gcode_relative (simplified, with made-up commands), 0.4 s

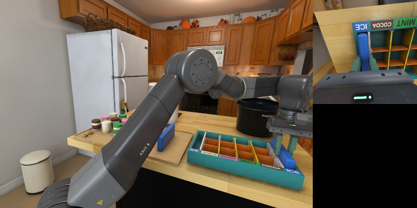R 696 -197 69, 0 0 -100, -52 85 0, 24. Base. Camera 66 -331 337, 56 80 -22, 82 -57 2

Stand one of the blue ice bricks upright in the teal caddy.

G91 G1 X-0.2 Y0.0 Z-1.2 A0.0 B0.0 C0.0 S38.7
